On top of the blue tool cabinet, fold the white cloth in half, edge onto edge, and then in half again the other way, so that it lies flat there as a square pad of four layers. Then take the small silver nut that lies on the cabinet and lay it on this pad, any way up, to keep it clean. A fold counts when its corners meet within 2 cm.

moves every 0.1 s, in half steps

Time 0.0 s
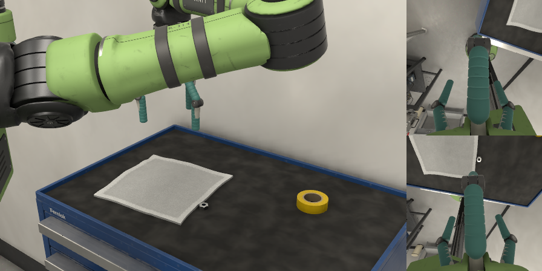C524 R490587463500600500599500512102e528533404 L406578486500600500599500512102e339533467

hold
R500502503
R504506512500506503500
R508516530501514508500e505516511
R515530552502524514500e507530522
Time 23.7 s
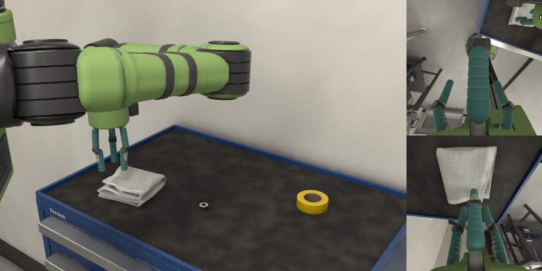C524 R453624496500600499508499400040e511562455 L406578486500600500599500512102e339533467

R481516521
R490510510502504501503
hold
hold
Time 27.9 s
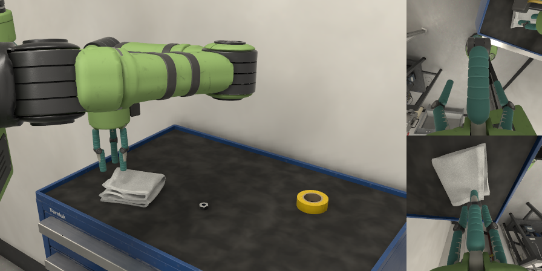C524 R455621491500600500505500400035e513561453 L405578486500600500599500512102e339533467

R541490453
R532504461
R518510478
hold
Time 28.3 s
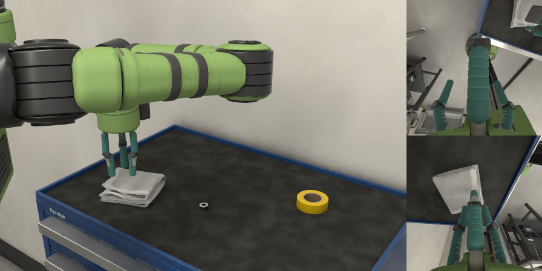C524 R461621484500600500505500400035e518559446 L406578486500600500599500512102e339533467

hold
hold
hold
hold
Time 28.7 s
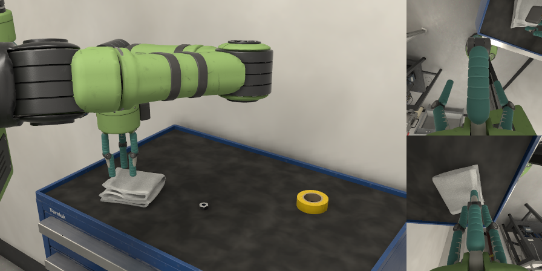C524 R460621485500600500505500400035e518559445 L406578486500600500599500512102e339533467

R498504496504510498508
R496508495510520497500
R492514490515532496500
R491516489517538497500
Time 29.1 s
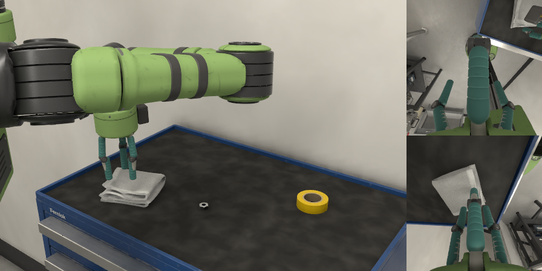C524 R460623484502600505493505400043e519560445 L406578486500600500599500512102e339533467

R490520486518540498500
R491524489518540498500
R492534490516532499500
R495542494513522499500
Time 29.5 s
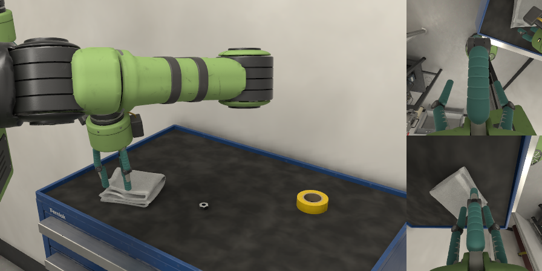C524 R458626482505599514473514405043e519562444 L406578486500600500599500512102e339533467

R496542495507512500500
R498536499503506500491
R500522503
R503510507500500500485
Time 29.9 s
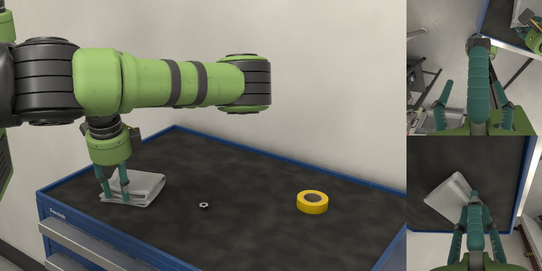C524 R458633482506599516468517407031e518564445 L406578486500600500599500512102e339533467

R503502510
R503500510500500500490
R503500510
R503500510500500500492e499492504
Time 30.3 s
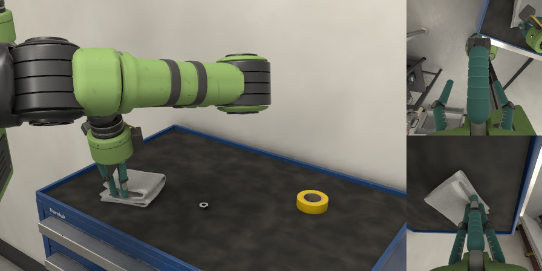C524 R459633483506599516468517407013e518565445 L406578486500600500599500512102e339533467

R503500510
R503500510
R503500510
R504500508
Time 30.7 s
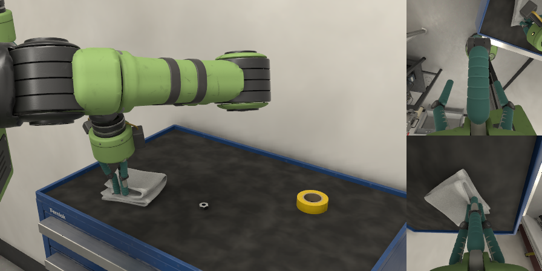C524 R459633485506599516468517407008e518563445 L406578486500600500599500512102e339533467

hold
hold
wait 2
R500492500
R500482500
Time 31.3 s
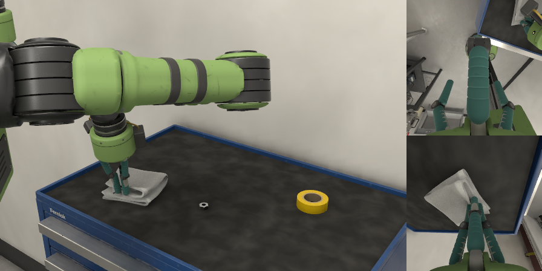C524 R459633485506599516468517407008e518563445 L406578486500600500599500512102e339533467

R498470499
R498464496
R495464489
R494470484
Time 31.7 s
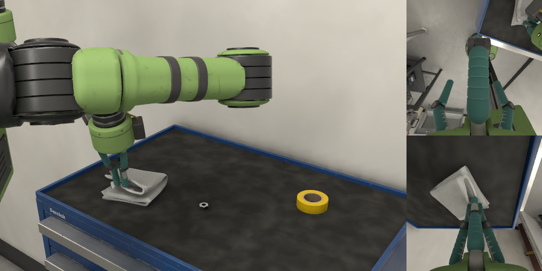C524 R459627484506599516468517407008e518562445 L406578486500600500599500512102e339533467

R494490481
R494512481
R496530485
R497532490
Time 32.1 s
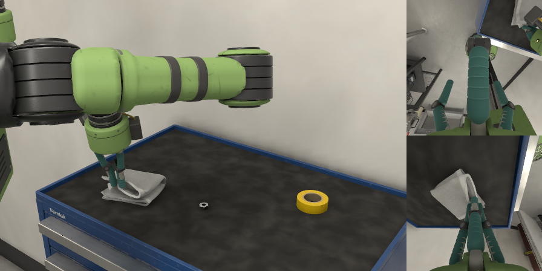C524 R458627481506598516468517407008e518562445 L406578486500600500599500512102e339533467

R498522496
hold
hold
hold
hold
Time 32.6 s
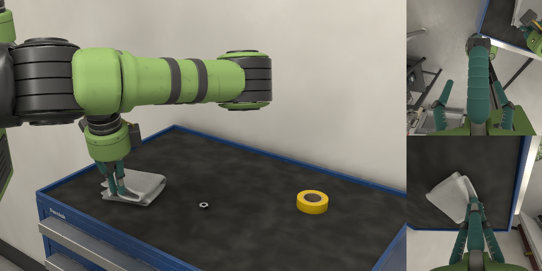C524 R458630481506598516468517407008e518563445 L406578486500600500599500512102e339533467

R497498493500500500530
R496492488
R496482485
R499472492
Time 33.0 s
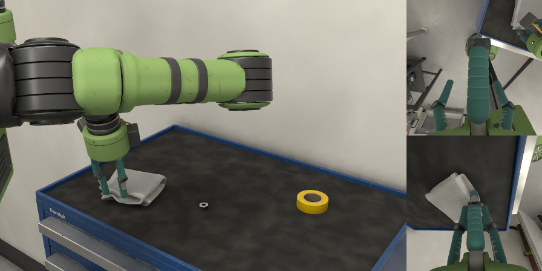C524 R457630480506599516468517407034e518563444 L406578486500600500599500512102e339533467

R501464498497500500500
R505462503493500503497
R509466509484500506500
R514474512478500507500
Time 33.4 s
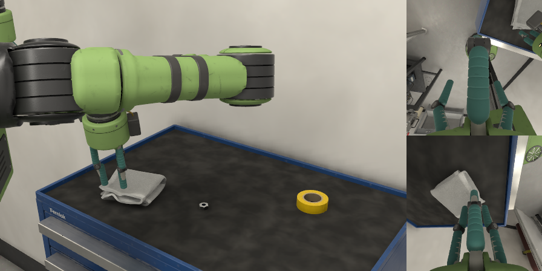C524 R458623479504599513468514406035e519560444 L406578486500600500599500512102e339533467

R515482513475500507500
R512490511480500508500
R507496507487500505500
hold
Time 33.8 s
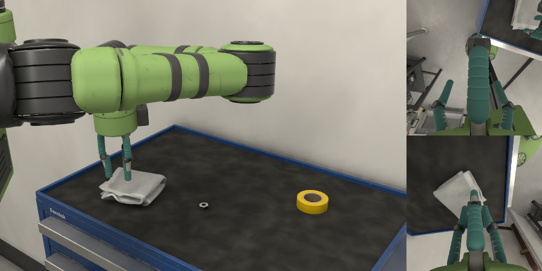C524 R460621481500600501468501405035e519559444 L406578486500600500599500512102e339533467

hold
hold
R490504500510500497477
R479512502519500494500
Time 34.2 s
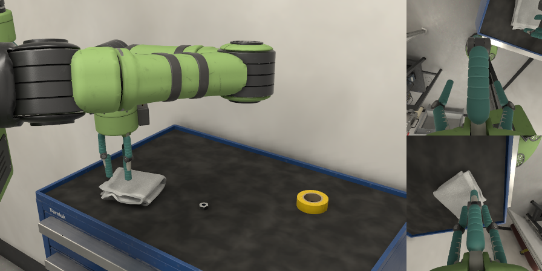C524 R460621481500600500468500405035e519559444 L406578486500600500599500512102e339533467

R467526501529500491500
R462538502532500489500
R469540503526500491500
R480540501
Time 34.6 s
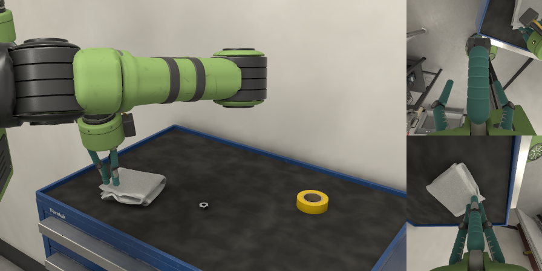C524 R454626482506598517469518407012e516563448 L406578486500600500599500512102e339533467

R494534501
R498532499
R500530500
R500528500
